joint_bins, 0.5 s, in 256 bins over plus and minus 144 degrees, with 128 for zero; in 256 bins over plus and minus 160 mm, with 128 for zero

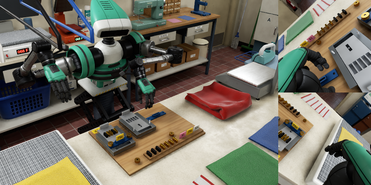R joints -49 73 104 116 96 -98 10, 340 -466 262, 0 0 -100, 100 0 0, 96, tips 15 -12 123, 21 106 124, 4 106 125, -13 107 122, -28 104 102. L joints 99 19 -83 112 56 -93 84, 456 -65 98, 0 -1 -100, -99 11 0, 42, tips 15 -17 125, 23 -73 126, 6 -77 125, -10 -40 66, -21 -39 59. Torso joints 214. Base. Camera 1347 -924 870, -64 59 -49, 67 74 2

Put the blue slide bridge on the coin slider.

128 128 128 128 128 128 128 255 128 128 128 128 128 128 128 128 128 128 128 128 128 128 128 125 135 127 128 125 133 123 62 128 122 127 128 131 127 128 133 127 128 128 128 128 128 128 128 128 128 128
